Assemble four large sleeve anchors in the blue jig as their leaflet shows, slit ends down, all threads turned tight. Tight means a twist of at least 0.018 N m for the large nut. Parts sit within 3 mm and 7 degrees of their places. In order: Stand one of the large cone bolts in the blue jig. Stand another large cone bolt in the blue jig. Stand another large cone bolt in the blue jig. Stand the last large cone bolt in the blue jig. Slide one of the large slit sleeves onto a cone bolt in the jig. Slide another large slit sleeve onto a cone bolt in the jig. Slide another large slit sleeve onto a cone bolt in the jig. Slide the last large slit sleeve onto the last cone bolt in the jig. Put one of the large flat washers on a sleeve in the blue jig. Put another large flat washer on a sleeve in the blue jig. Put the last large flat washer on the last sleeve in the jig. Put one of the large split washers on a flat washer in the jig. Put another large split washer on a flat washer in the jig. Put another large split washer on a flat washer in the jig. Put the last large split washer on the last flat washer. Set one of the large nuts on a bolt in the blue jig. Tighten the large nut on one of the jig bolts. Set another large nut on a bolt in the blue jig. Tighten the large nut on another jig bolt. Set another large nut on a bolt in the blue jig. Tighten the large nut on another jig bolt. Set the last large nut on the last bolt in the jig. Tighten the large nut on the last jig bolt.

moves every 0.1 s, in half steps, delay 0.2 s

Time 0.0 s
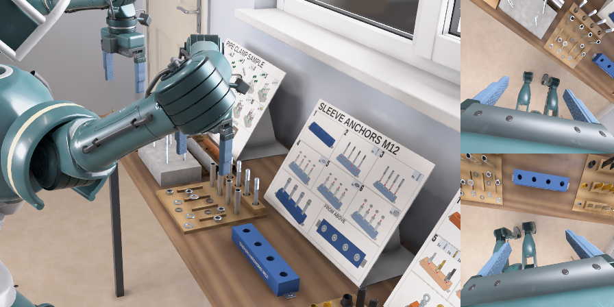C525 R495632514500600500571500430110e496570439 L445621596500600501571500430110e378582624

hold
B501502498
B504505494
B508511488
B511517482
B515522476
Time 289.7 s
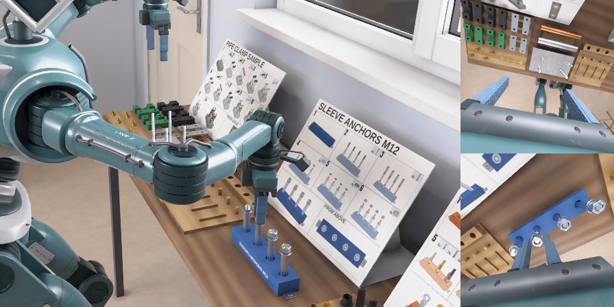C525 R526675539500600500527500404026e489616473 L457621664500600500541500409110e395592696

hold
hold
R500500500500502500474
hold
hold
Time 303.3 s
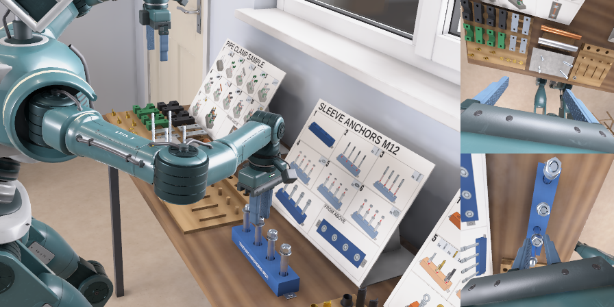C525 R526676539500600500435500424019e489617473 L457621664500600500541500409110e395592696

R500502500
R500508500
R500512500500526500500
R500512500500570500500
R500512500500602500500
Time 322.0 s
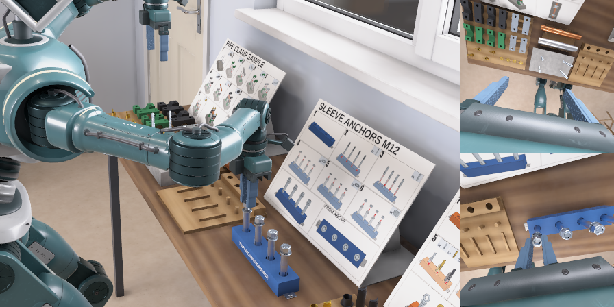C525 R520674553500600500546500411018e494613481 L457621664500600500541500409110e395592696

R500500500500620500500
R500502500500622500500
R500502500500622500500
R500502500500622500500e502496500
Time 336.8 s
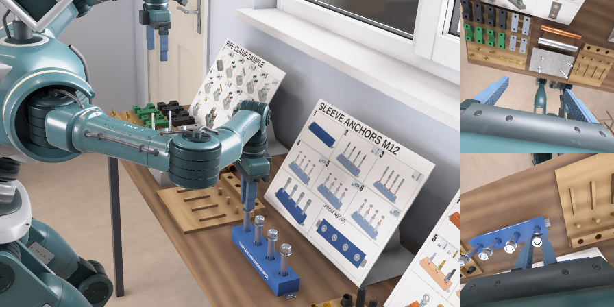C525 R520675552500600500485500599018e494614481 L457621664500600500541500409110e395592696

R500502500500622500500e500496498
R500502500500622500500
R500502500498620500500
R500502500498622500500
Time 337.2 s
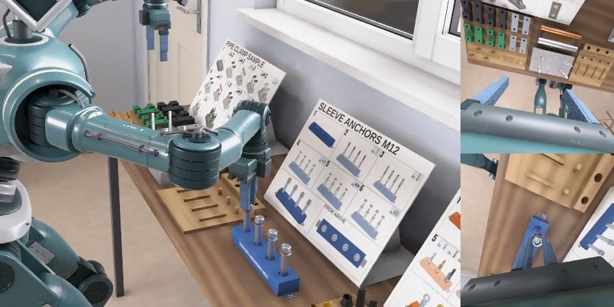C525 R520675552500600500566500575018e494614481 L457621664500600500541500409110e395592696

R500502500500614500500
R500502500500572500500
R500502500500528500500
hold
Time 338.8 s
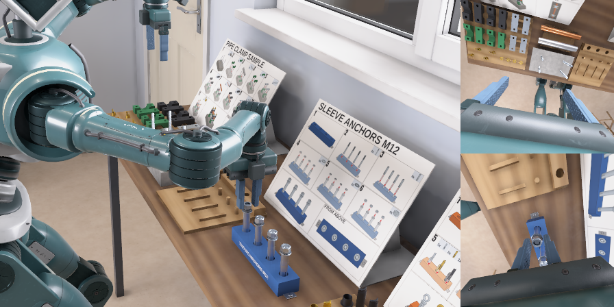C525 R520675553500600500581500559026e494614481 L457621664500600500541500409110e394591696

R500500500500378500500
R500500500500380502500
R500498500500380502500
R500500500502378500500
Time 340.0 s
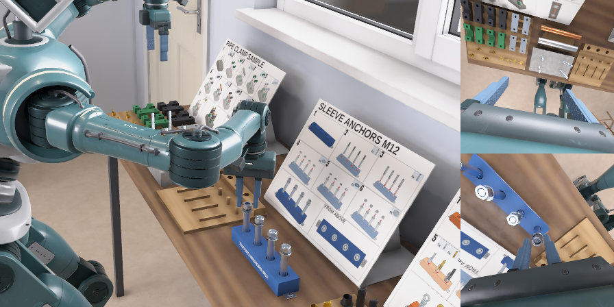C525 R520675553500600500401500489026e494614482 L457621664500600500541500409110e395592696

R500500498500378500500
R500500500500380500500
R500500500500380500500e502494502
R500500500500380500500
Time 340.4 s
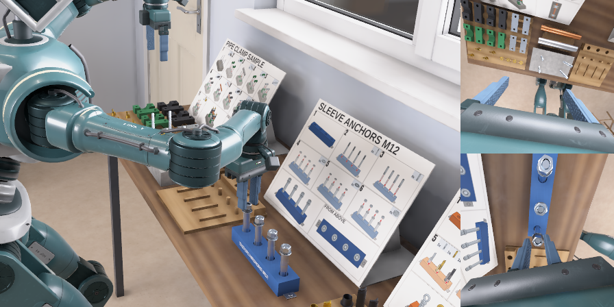C525 R520675552500600500445500416026e494614482 L457621664500600500541500409110e395592696

R500500500500378500500
R500500500500386502500
R500500500500428502500
R500500500500470500500
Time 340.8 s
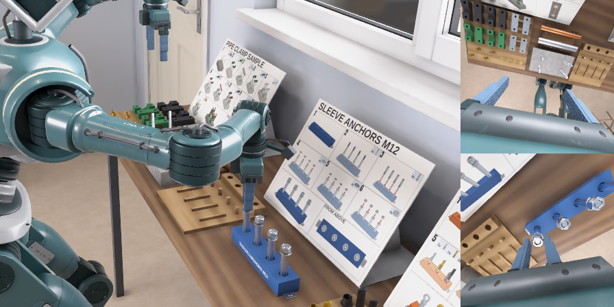C525 R520675553500600500528500404026e494613482 L457621664500600500541500409110e395592696

hold
hold
R500500500500502500474
hold
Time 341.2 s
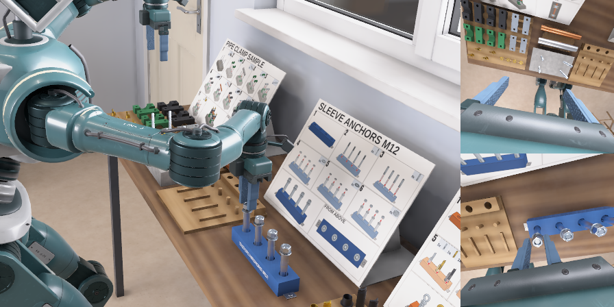C525 R520675553500600500549500413026e494613482 L457621664500600500541500409110e395592696

hold
hold
R500500500500508500500
R500500500500548500500
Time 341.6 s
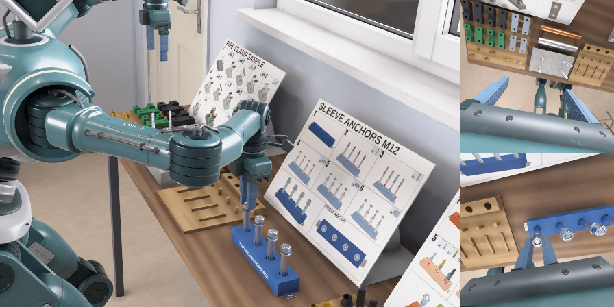C525 R520675553500600500548500412018e494613482 L457621664500600500541500409110e395592696

R500500500500592500500e500498498
R500500500500616500500
R500500500500620500500
R500500500500620500500
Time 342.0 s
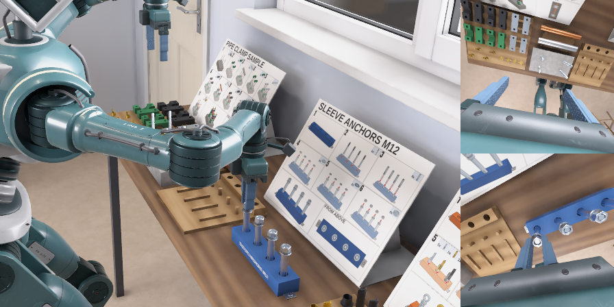C525 R520675553500600500507500400018e494613482 L457621664500600500541500409110e395592696

R500500500500622500500e500498498
R500500500498622500500
R500500500498622498500
R500502500498620498500
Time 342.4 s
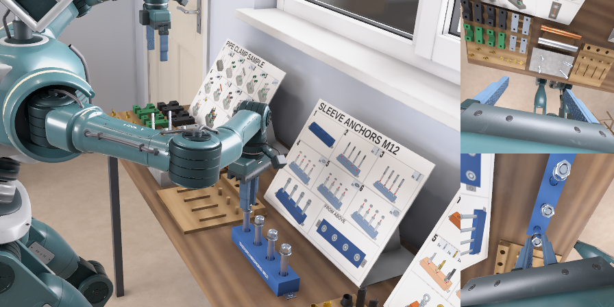C525 R520675552500600500428500431018e494613482 L457621664500600500541500409110e395592696

R500502500500622498500e500498498
R500502500500622500500
R500502500500622500500
R500502500500622500500
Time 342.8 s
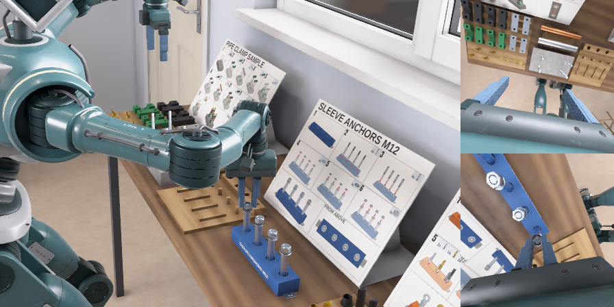C525 R520675553500600500401500511018e494613482 L457621664500600500541500409110e395592696

R500502500500620498500
R500502500498620498500e503496504
R500502500498620500500
R502502500500622500500
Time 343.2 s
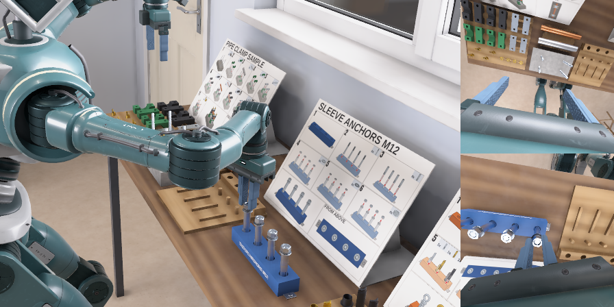C525 R520675553500600500444500583018e494614482 L457621664500600500541500409110e395592696

R502502500500622500500
R500502500500622498500
R500502500498622498500e500500500
R500502500498620500500
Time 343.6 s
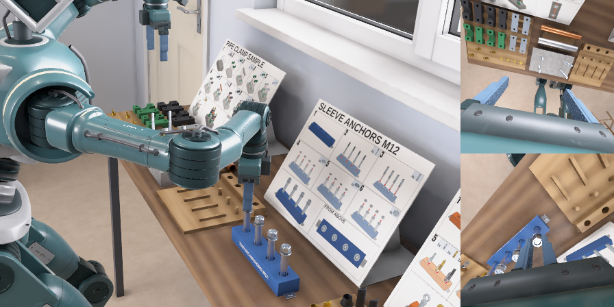C525 R520676553500600500528500596018e494614481 L457621664500600500541500409110e395592696

R502502500500622500500
R500502500500622500500e500500500
R500502500500614500500
R500502500498572500500
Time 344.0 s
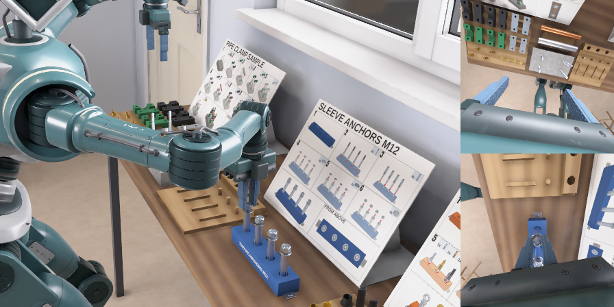C525 R520676553500600500592500540018e494614481 L457621664500600500541500409110e395591696

R500502500500528500500
R500502500500504500500
R500502500500500500500
hold
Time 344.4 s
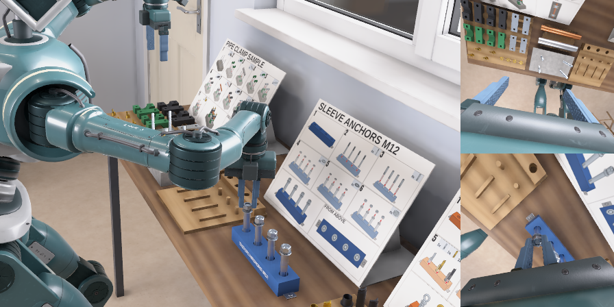C525 R520676553500600500600500498018e494614481 L457621664500600500541500409110e395591696

R500502500500500500510
R500502500500500500508
hold
R500500500500498500500
R500500500500490500500
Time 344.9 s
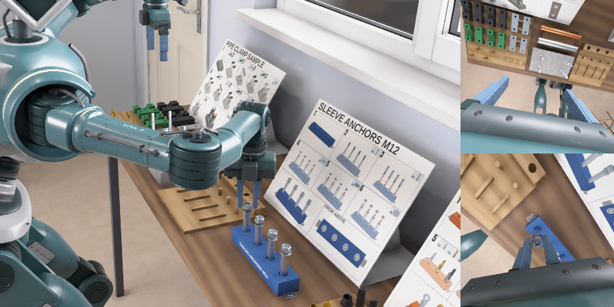C525 R520676553500600500600500497026e494615482 L457621664500600500541500409110e395591696

R500500500500450500500
R500500500500406500500
R500498500500384500500e502492502
R500498500500380502500
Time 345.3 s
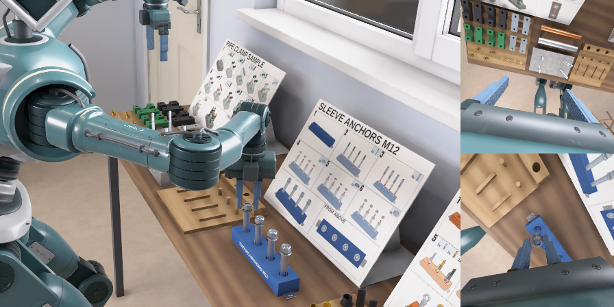C525 R520676553500600500598500521026e494615482 L457621664500600500541500409110e395591696

R500498500502380502500
R500500500502378502500
R500502500502378500500
R502500502500378500500e502492502
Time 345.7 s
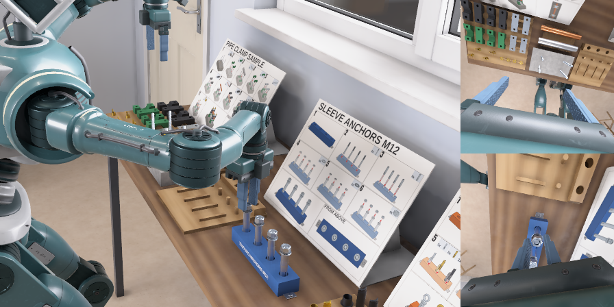C525 R520676553500600500548500588026e494614481 L457621664500600500541500409110e395592696

R500500500500378500500
R500498500502380500500
R500500498502378500500
R500500500500380500500
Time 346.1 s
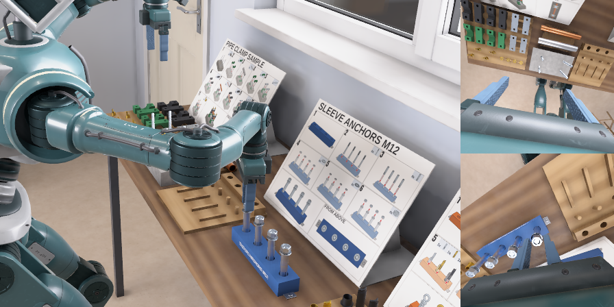C525 R520676553500600500463500593026e494614482 L457621664500600500541500409110e395592696

R500500500500378500500
R500500500500378500500e500496500
R500500500500378502500
R500500502500380502500
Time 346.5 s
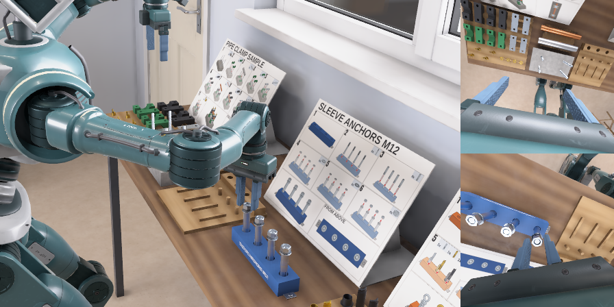C525 R520676553500600500405500531026e494614482 L457621664500600500541500409110e395592696

R500500500502378502500
R500498500502380500500e500494498
R500500500502378500500
R500500500500378500500
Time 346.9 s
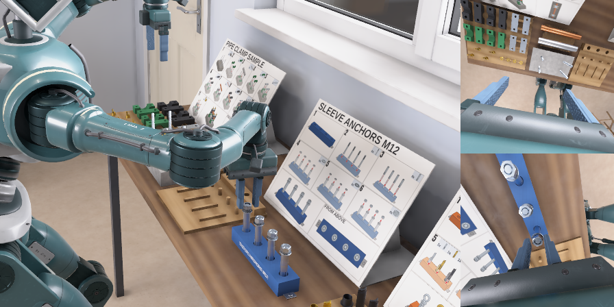C525 R520676553500600500415500448026e494613482 L457621664500600500541500409110e395592696

R500500498500380500500
R500500500500380500500
R500500500500378500500e502494502
R500500500500386502500
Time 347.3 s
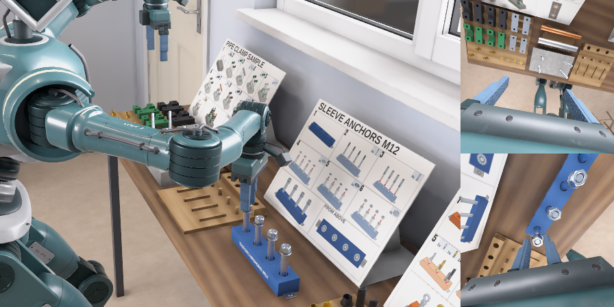C525 R520676552500600500485500401026e494614481 L457621664500600500541500409110e395592696

R500498500500428502500
R500500500500472500500
hold
hold
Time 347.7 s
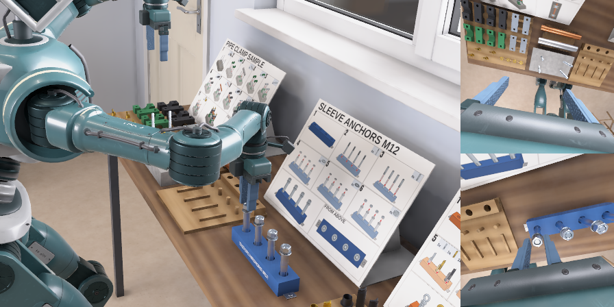C525 R520675553500600500548500412026e494613482 L457621664500600500541500409110e395592696

R500500500500500500474
hold
hold
hold
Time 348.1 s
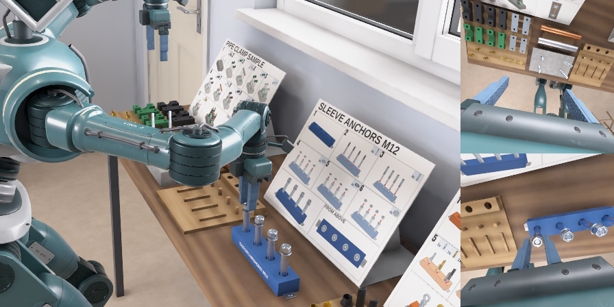C525 R520676553500600500549500413019e494613482 L457621664500600500541500409110e395592696

R500500500500508500500
R500500500500548500500
R500500500500592500500
R500500500500616500500
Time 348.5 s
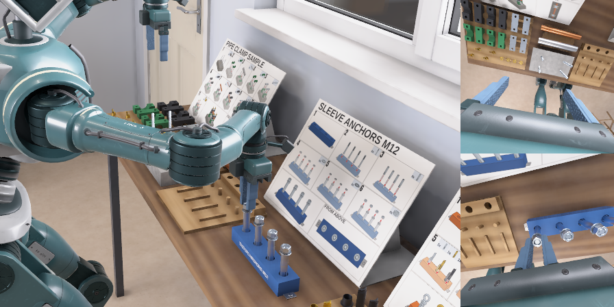C525 R520676553500600500544500410018e494613482 L457621664500600500541500409110e395592696

R500500500500620500500
R500500500500622500500e502494502
R500500500498622500500
R500500500498622500500
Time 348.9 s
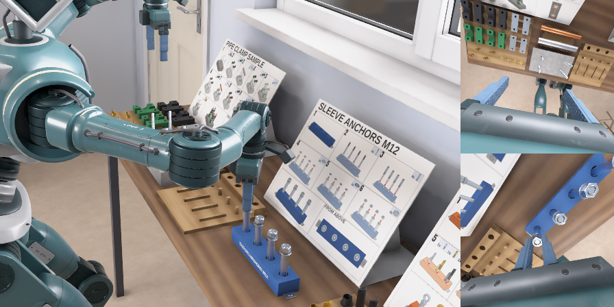C525 R520676553500600500465500406018e494613481 L457621664500600500541500409110e395592696

R500502500500620498500
R500502500500622498500
R500502500500622500500
R500502500500622500500e500498498
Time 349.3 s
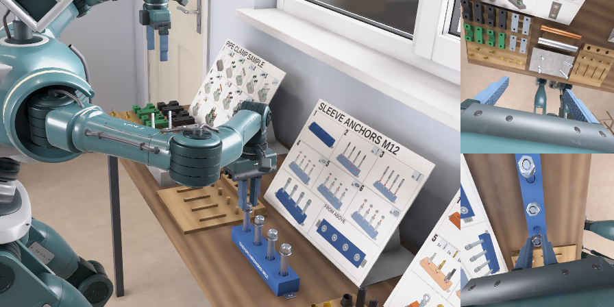C525 R520676553500600500406500467018e494614482 L457621664500600500541500409110e395592696

R500502500500620500500
R500502500500620500500
R500502500498620500500
R500502500498622498500
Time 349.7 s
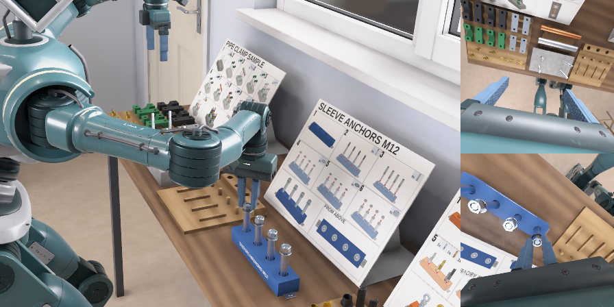C525 R520676552500600500414500551018e494614481 L457621664500600500541500409110e395592696

R500502500498622498500e503496504
R500502500500622500500
R502502500500620500500
R500502500500620500500
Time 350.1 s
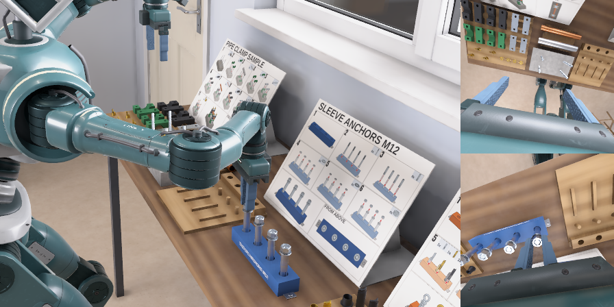C525 R520676553500600500485500599018e494614482 L457621664500600500541500409110e395592696

R500502500498622498500
R500502500498620498500
R500502500500622500500e500498500
R502502500500622500500
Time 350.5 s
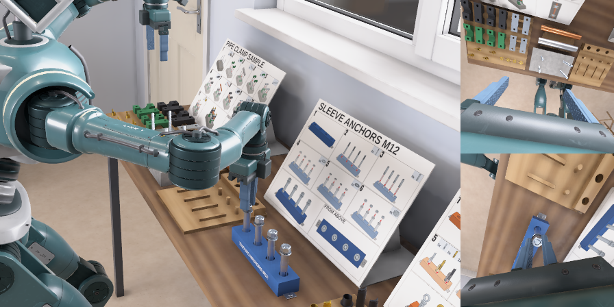C525 R520676553500600500565500576018e494615482 L457621664500600500541500409110e395592696

R502502500500614500500
R500502500498572500500
hold
R500502500500504500500
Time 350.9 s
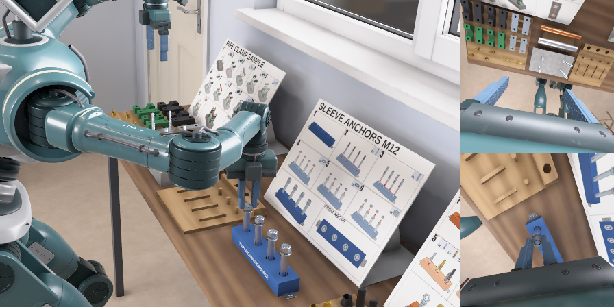C525 R520676553500600500600500504018e494615482 L457621664500600500541500409110e395592696

hold
R500502500500500500510
R500502500500500500508
hold
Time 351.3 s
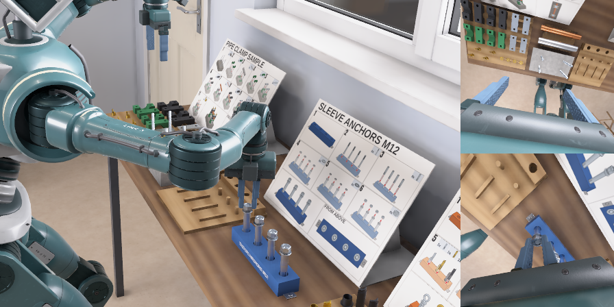C525 R520676553500600500600500499019e494615482 L457621664500600500541500409110e395592696

hold
R500500500500492500500
R500500500500452500500
R500500500500410500500e500494498
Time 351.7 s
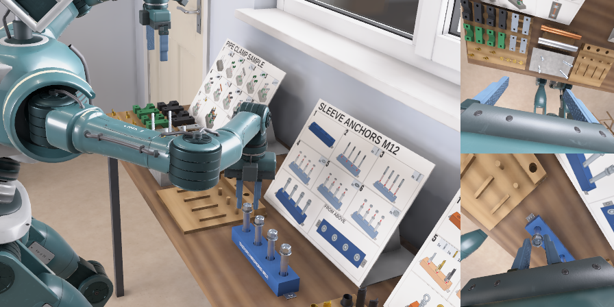C525 R520676553500600500600500499026e494615482 L457621664500600500541500409110e395592696

R500498500500388500500
R500498500500386500500
R500500500502384500500
R500500500502384502500
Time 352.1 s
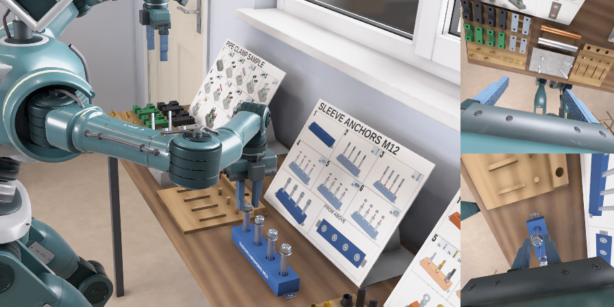C525 R520676553500600500581500558026e494614482 L457621664500600500541500409110e395592696

R500500500500384500500e503494504
R500500502500382500500
R500500500500382500500
R500500498500384500500
